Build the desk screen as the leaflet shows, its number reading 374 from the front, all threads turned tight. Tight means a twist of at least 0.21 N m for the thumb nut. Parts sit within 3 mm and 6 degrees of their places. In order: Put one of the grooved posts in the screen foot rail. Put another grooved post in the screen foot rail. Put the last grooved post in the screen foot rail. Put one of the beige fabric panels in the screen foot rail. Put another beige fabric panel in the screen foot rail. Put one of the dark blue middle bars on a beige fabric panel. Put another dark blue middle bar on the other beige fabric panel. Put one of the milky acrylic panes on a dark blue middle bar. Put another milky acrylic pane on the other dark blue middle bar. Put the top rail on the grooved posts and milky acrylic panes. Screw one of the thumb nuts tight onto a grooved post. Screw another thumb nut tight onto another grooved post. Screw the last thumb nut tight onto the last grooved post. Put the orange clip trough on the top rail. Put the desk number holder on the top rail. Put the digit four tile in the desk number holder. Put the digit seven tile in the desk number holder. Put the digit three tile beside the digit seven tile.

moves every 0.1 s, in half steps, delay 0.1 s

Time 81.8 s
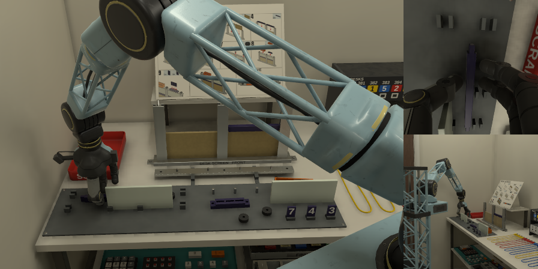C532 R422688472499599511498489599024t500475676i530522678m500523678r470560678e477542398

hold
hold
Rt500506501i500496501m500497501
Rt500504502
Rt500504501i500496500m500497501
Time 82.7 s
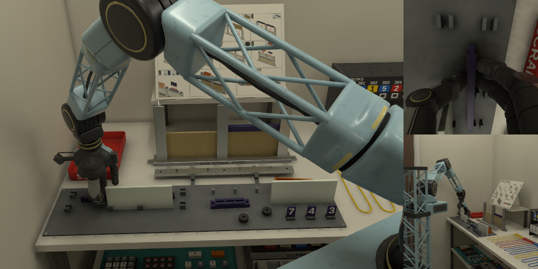C532 R422688472499599511498489599012t500482678i530516679m500518679r470560678e477542398

Rt500511495i500496499m500494499
Rt500509495i500494498m500493498
Ri500493498
hold
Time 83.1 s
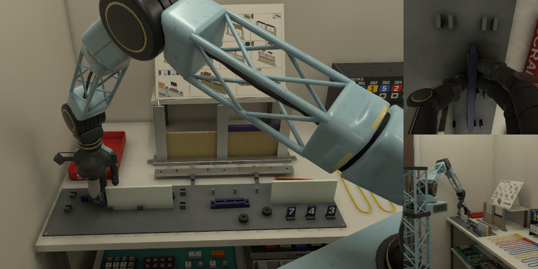C532 R422688472499599511498489599009t500484676i530517679m500517679r470560678e477542398

Rt500508495
R500498500t500501500i500498499m500497499r500498500
R500486500r500495500
R500470500499498498500t500501500
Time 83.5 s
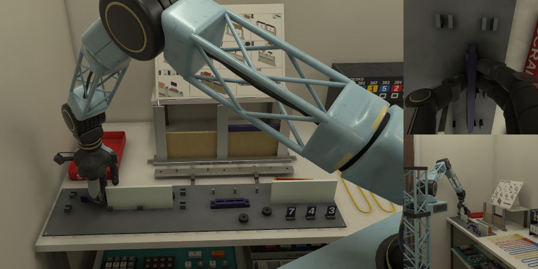C532 R422688472499599511498489599010t500483676i530516679m500517679r470560678e477542398

R503448501t500501499r500495500
R503432501r500495500
R502410504i500499500r500495500
R502396506r500495500
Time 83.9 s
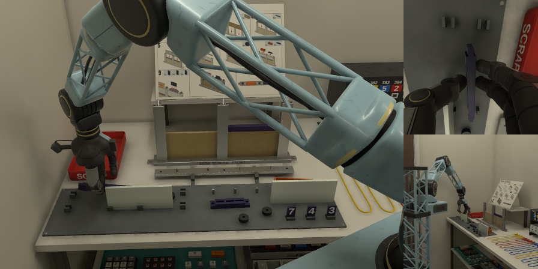C532 R422673472499599511497489599011t500482676i530515678m500517679r470553678e480533396

R506388508500500500500r500495500
R509388511r500495500
R511388517r500495500
R514390522r500495500e529454486
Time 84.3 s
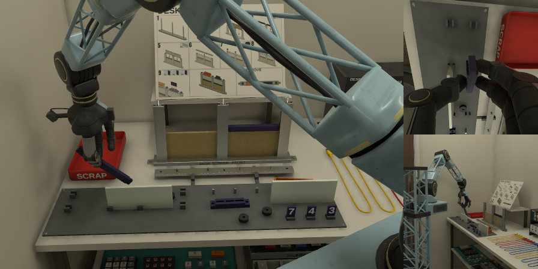C532 R423653474499599511497489599011t500482676i530515678m500517679r470548678e485523393

R519394531r500495500
R526396537r500495500
R535404548r500495500
R545414557r500495500
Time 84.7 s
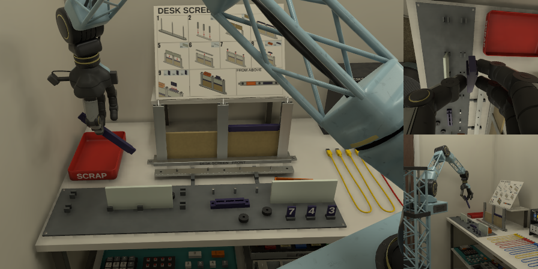C532 R428631481499599511497489599011t500482676i530515678m500517679r470542678e492514391

R555428564r500495500
R566444570r500495500
R575462575r500495500
R582478576r500495500
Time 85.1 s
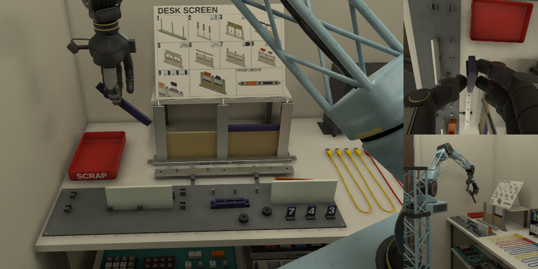C532 R440617494499599511497489599011t500482676i530515678m500517679r470537678e500509396

R585494575r500495500
R588506570r500495500
R590518564r500495500
R591528562r500495500
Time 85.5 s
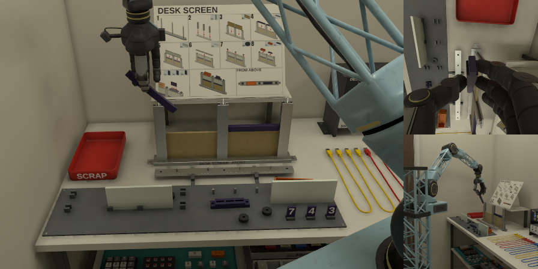C532 R461617511499599510497489599011t500482676i530515678m500517679r470530678e510509407

R586538555r500495500
R580548547r500495500
R561554533r500495500e512516528
R543554521r500495500
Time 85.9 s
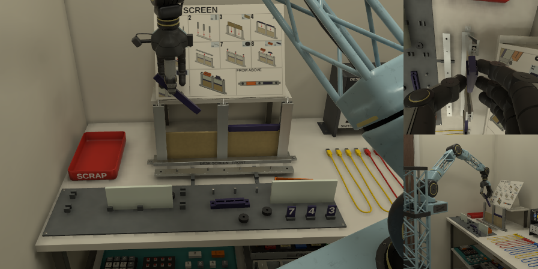C532 R476625521499599510497490599011t500482676i530515678m500517679r470525678e515511413

R522544510r500495500
R508532503r500495500
R500518500r500495500
Rr500495500
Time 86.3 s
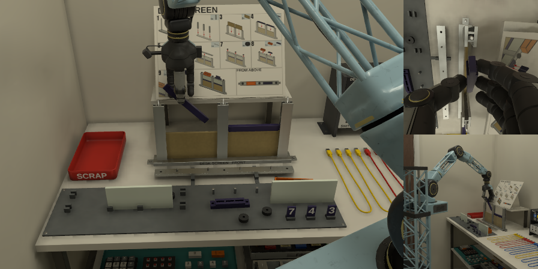C532 R480633523499599511497489599011t500482676i530515678m500517679r470520678e515515417

Rr500495500
Rr500495500
R501498497r500495500
R503500486r500495500
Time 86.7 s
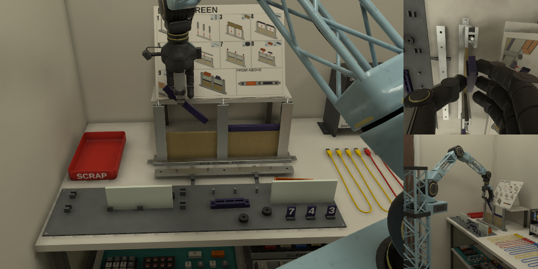C532 R480634523500599511497489599011t500482676i530515678m500517679r470514678e515515417

R507500469r500495500
R516510450r500494500
R527522435t500505498i500497499m500495498r500499499
R540540429t500509496i500495498m500492497r500498498
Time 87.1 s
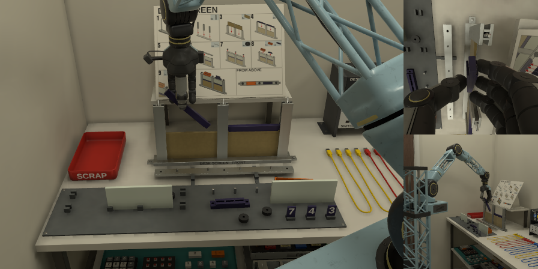C532 R482635515499599511497489599011t500482676i530515678m500517679r470508678e515511414

R549554425t500512495i500493498m500491497r500497498
R554566428i500495498
R554570432m500490496r500498499
R554574436
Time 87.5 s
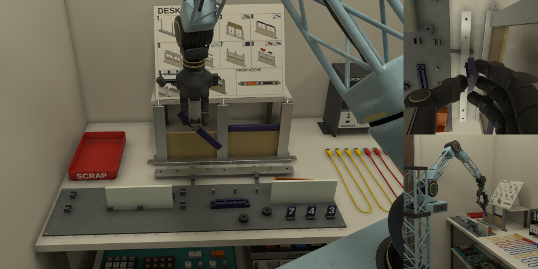C532 R492647500499599511497489599009t500485675i530512677m500517679r470506676e518504409

R548574439m500489496
R541564448
R534552458
R524536468
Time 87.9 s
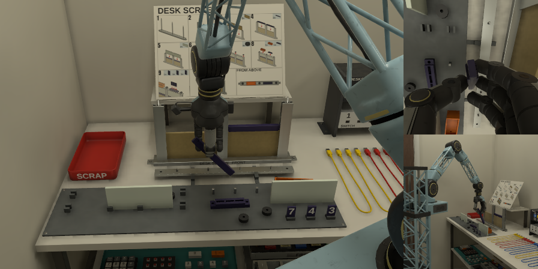C532 R502662489499599511497489599009t500485675i530512677m500517679r470505676e520504410

R515524479
R509510490
hold
hold
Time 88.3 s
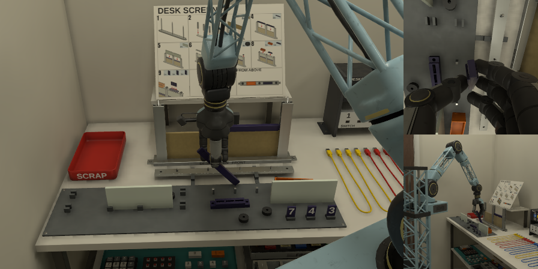C532 R504666485499599511497489599009t500485675i530512677m500517679r470505676e521505411

R500500500
Rt500498501i500503499m500494498r500504500
Rt500497502m500493498
Rt500496502i500503499r500504500
Rt500498502i500504500m500493498r500505501
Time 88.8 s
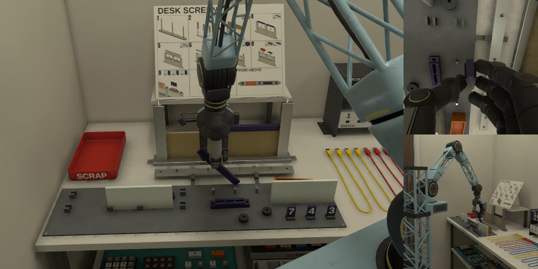C532 R504666485500599511497489599011t500482677i530514676m500516679r470508676e521505411

Rt500501500i500505500m500493497r500505501
Rt500505498i500505501m500493497r500505501
Rt500509496m500493497r500505501
hold
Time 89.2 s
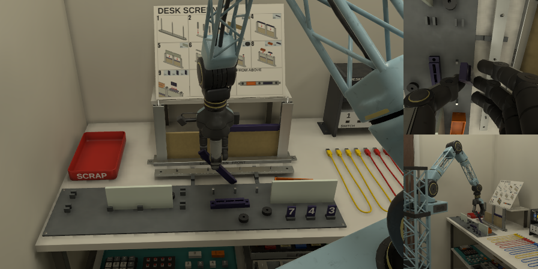C532 R504666485500599511497489599010t500480677i530519677m500513678r470513677e521505411

Rt500504498m500498500r500506501
Rt500506497m500497499r500505501
Rt500507497m500495499
Rt500509496m500494498
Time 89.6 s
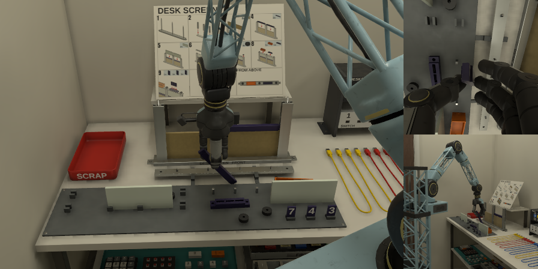C532 R504666485500599511497489599010t500482676i530520677m500515679r470519678e521505411

Rt500510496
R502498499t500511496m500493498
R501488497
R500478496
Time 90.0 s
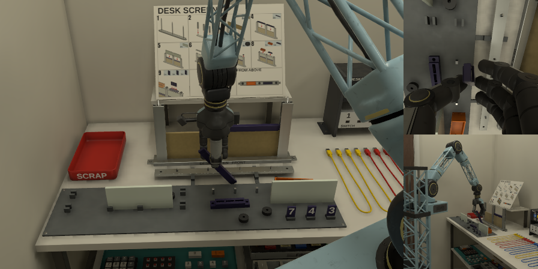C532 R504666485500599511497489599009t500484676i530520677m500516679r470520678e521505411

R499474492
R500478489
R500488485
R500494480
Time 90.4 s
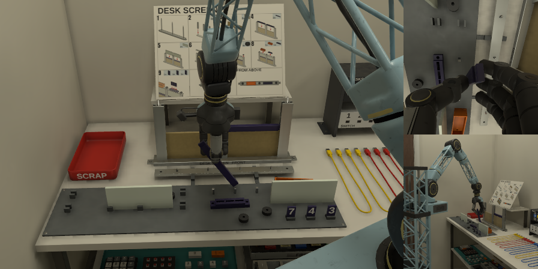C532 R505661483499599511497489599009t500486675i530520677m500518680r470520678e522502408

hold
R500498496
hold
hold
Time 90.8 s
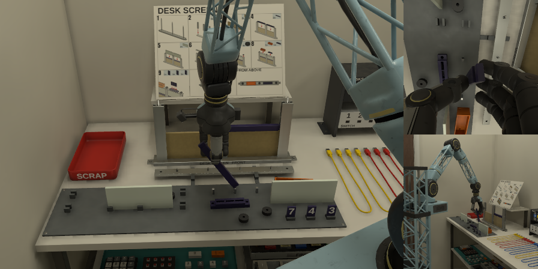C532 R505661481499599511497489599009t500486675i530520677m500518680r470520678e522500406

R506504510
R516508522
R517514525
R510516520
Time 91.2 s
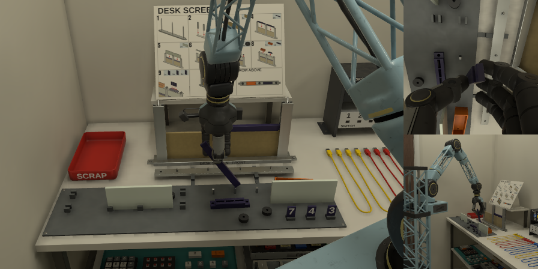C532 R507663485500599511498489599009t500486675i530520677m500518680r470520678e523502409

R496522510
R480524504
R468526500
R461526499
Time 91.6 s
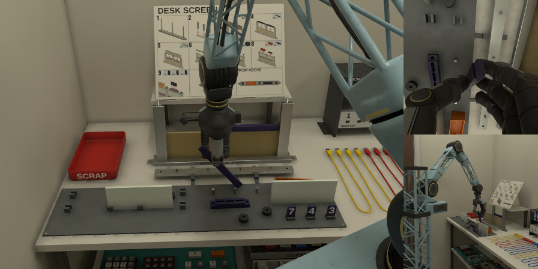C532 R505667486500599511498489599009t500486675i530520677m500518680r470520678e522505412

R462530498
R465532499
R469536498501500502500
R473538498
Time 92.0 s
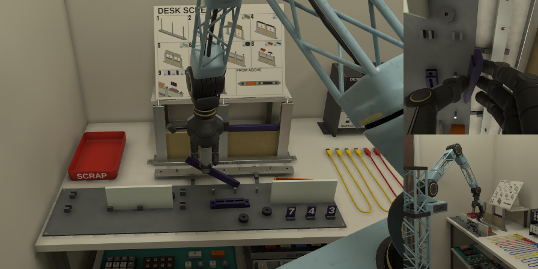C532 R497673486500599511497489599008t500486675i530520677m500518680r470520678e516510413

R478540498
R478538500
R485536500
R491530499
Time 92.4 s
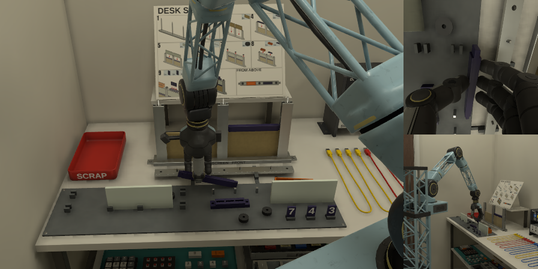C532 R492682486499599511498489599008t500486675i530521677m500518680r470520678e511518417

R494524500
R494520500
R496518500
R497516499
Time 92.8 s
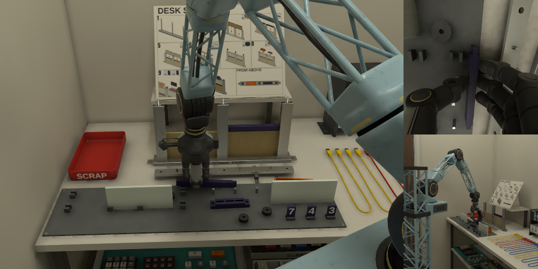C532 R490687486499599511498489599008t500486675i530521677m500518680r470520678e509521418

hold
R500502500
Rt500494502i500499500m500492497
Rt500492503i500498499
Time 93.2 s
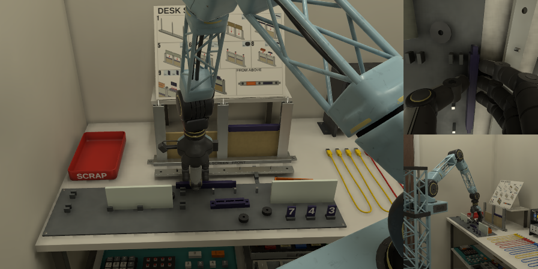C532 R490688486499599511498489599008t500486675i530521677m500518680r470520678e509522419

Rt500494502i500498500m500494498
Rt500502499i500500501m500500501
Rt500505498i500502500m500504501
Rr500501500
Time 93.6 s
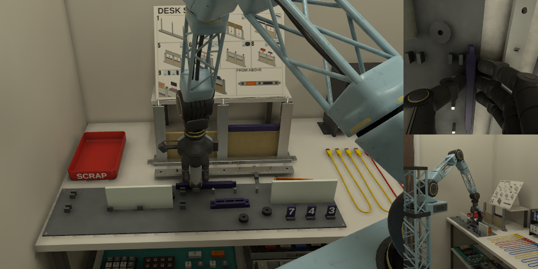C532 R490688486499599511498489599011t500482676i530520678m500517680r470520678e509522419

Rt500503499i500503500m500503500r500502500
Rt500501499m500502500
Rt500498499i500504500m500504500r500504500
Rt500497499i500503500r500503500
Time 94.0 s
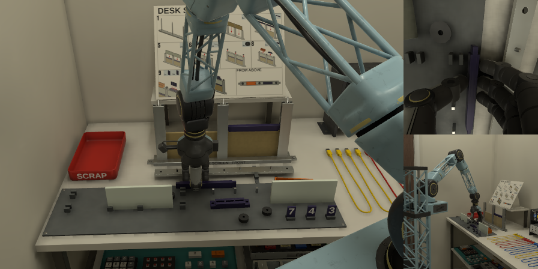C532 R490688486499599511498489599013t500484675i530522677m500520680r470522678e509522419

Ri500501500r500501500
Rt500495501m500502499r500499500
Rm500500498r500497500
Rt500496501i500498500m500499498
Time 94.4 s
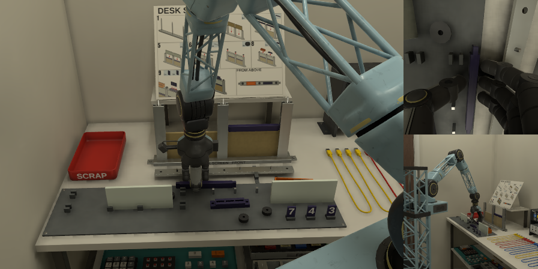C532 R490688486499599511498489599019t500480675i530524677m500523680r470523678e509522419

Ri500498501
Ri500498501m500499500
hold
Rt500501501i500499500m500498500r500498500
R500500504500502500500t500504501i500496500m500495500r500495500
R500500506500504500500i500494500m500495500r500495500
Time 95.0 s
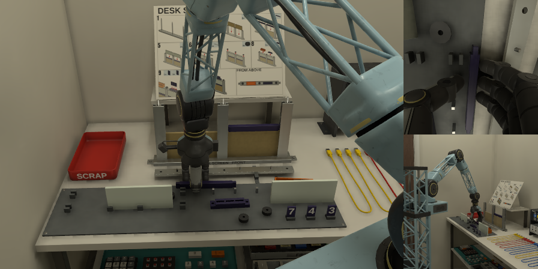C532 R490688486499599511498489599019t500478676i530521678m500520678r470520678e509522419

Rt500505500m500495500r500495500
Rt500506500i500494500m500495500r500495500
Rt500503500i500494500m500495500r500495500
Rt500502499i500499499m500499499r500499499
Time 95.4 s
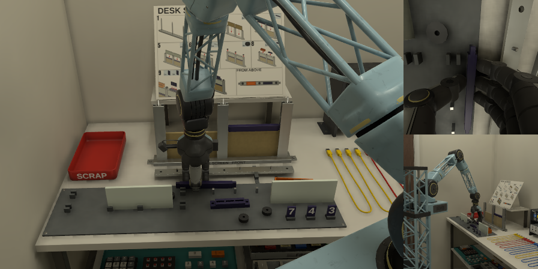C532 R490688486499599511499489599011t500482677i530516679m500516679r470515679e509522419

R500500500t500506497i500497498m500498498r500497498
Rt500511496i500496498m500496498r500496498
Rt500513495i500494498m500494498r500494498
R500498500
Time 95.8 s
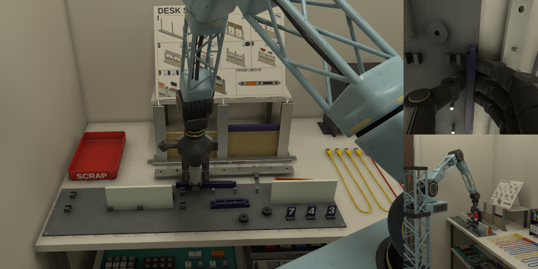C532 R490688486499599511499489599010t500483676i530516678m500516678r470515678e509522419

R500486500i500493498r500493498
R500472500
R499452503m500494498e497472471
R493438505e496466465
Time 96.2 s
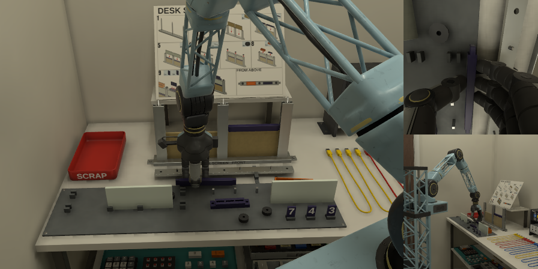C532 R490683487499599511499489599009t500483676i530515678m500515678r470515678e509519416

R485420511e504458462
R480408519e508456462
R472402527e507462465
R469404535499500498500
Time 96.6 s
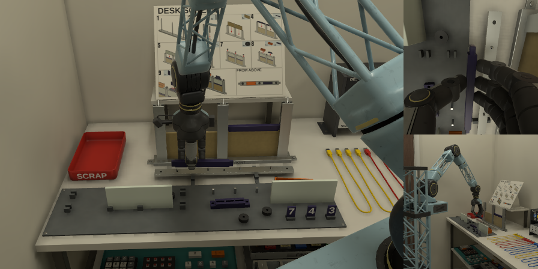C532 R486665490499599511499489599009t500483676i530515678m500515678r470515678e511510409

R468406544499498498500
R470408552
R477414559
R480420567
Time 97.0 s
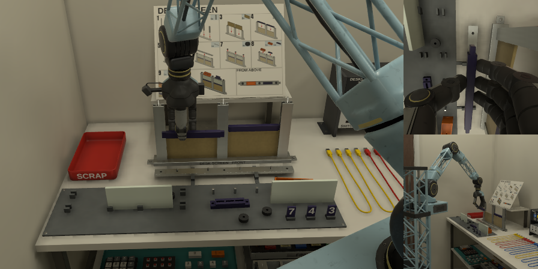C532 R480647498499599511498489599009t500483676i530515678m500515678r470515678e511507406

R490430576
R498442579
R505464574500498500500
R505484565
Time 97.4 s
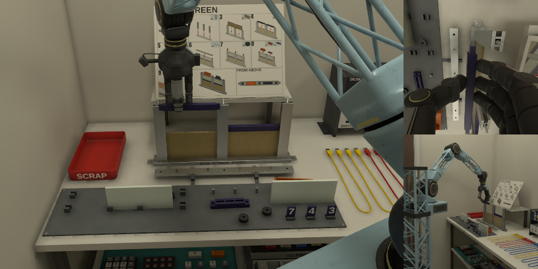C532 R479633514500599511498489599009t500483676i530515678m500515678r470515678e513509410

R503502549
R500510532
hold
R502502504
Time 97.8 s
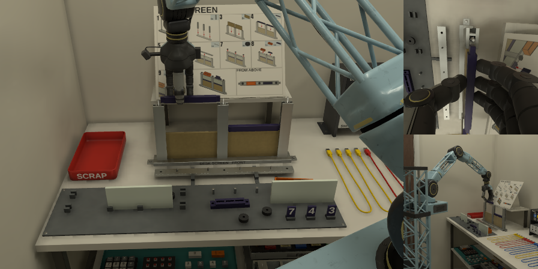C532 R479634523500599510498490599009t500483676i530515678m500515678r470515678e514515417

R502498499503500501500
hold
hold
R500500500
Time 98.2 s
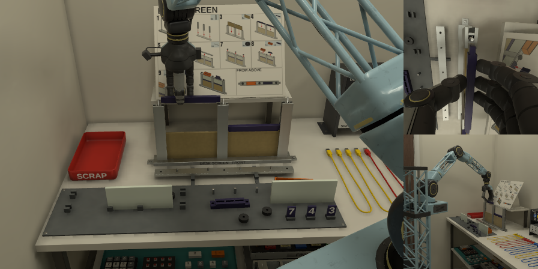C532 R479634523499599511498489599009t500483676i530515678m500515678r470515678e514515417

R500502500
R502506499
R502508499
R500508500
R500508500
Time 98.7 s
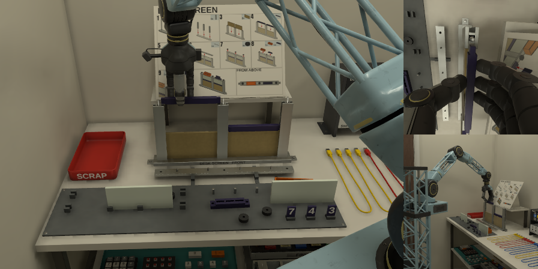C532 R480635523499599511498489599009t500483676i530515678m500515678r470515678e514516417

R500508500
R500508500
R500508500
hold
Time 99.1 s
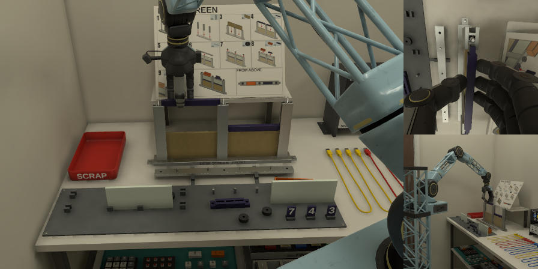C532 R479637523499599511498489599009t500483676i530515678m500515678r470515678e514516418

hold
hold
R502518499503500501500
R501540497506500500500
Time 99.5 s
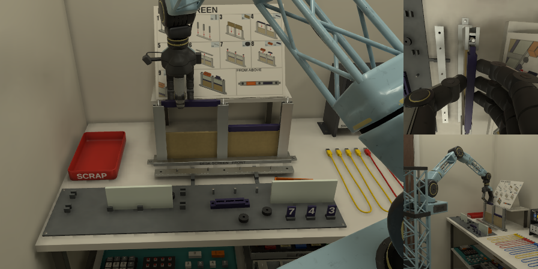C532 R479637523499599511498489599009t500483676i530515678m500515678r470515678e514517418

R500562496515500500500
R498574496522500500500
R500574496520500500500
R499566498511500500500
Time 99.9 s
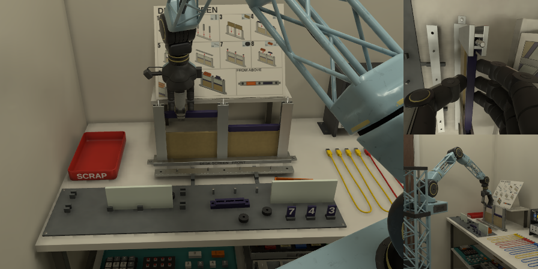C532 R479649523499598520498480598009t500483676i530515678m500515678r470515678e510518417

R502550499504500500500
R500534500
R500516500503500501500
hold
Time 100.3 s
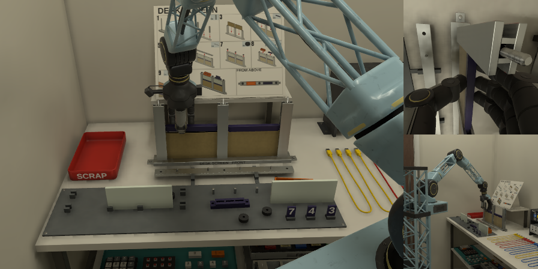C532 R479660523499597525498475597009t500483676i530515678m500516678r470515678e508522418

R500500500
hold
Rt500508497i500495498m500496499r500494498
R500500500t500503499i500498499m500499499r500498499
R500502500t500499500i500501500m500501500r500501500
hold
R500496500t500499500i500501500m500501500r500501500
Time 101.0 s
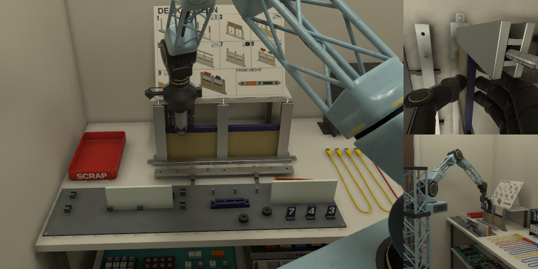C532 R479661523499597526498474597011t500482676i530517679m500517678r470517679e507523418

R500480500t500499500i500501500m500501500r500501500
R502464499t500497500i500503500m500503500r500503500
R507454491498500501500t500494500i500506500m500506500r500506500
R514454477497500499500m500505500
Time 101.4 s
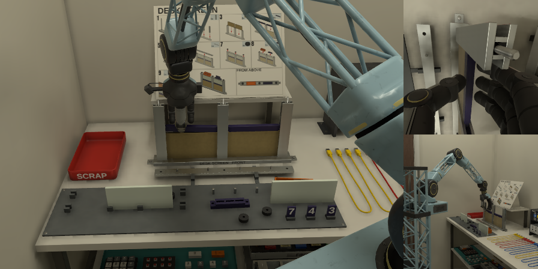C532 R479656522498597526498474597015t500480676i530519679m500519678r470518679e508521417

R520464450496500500500i500503500m500503500
R521474426494500500500r500501500
R502486410493500499500i500500499r500500499
R475494409493500499500
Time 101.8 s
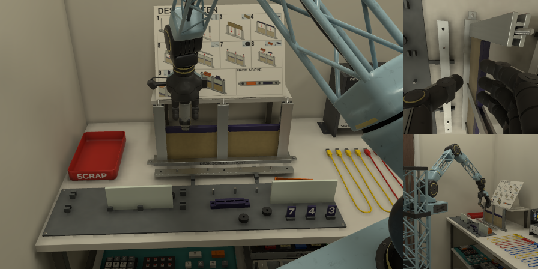C532 R483649511498597523498477597024t500475676i530523679m500523678r470523679e512511411

R445504415493500499500e467486451
R428510426493500499500
R418516434493500499500
R417522435493500499500
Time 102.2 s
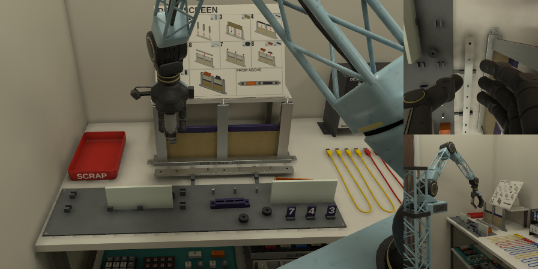C532 R472650494499598519498481598024t500475676i530522678m500523678r470522678e507507401

R424528432491500499500
R431536429
R446542427494500500500
R460544426494498500500
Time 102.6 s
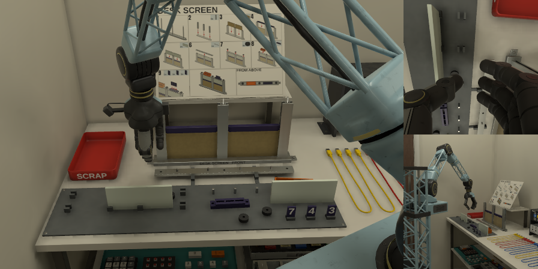C532 R456657479499599514497486599024t500475676i530523678m500523678r470523678e498510395

R478540436494500500500
R487534447496500500500
R492526460496500502500
R495518472
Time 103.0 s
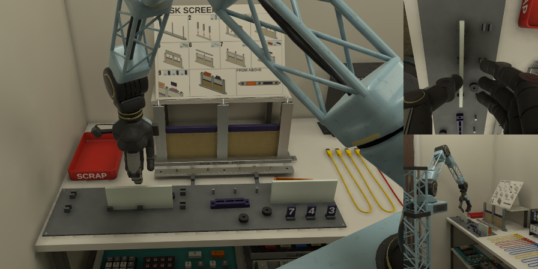C532 R451665466500599510497490599024t500475676i530523678m500523678r470523678e493512391

R502508488498500501500
hold
hold
R500498500
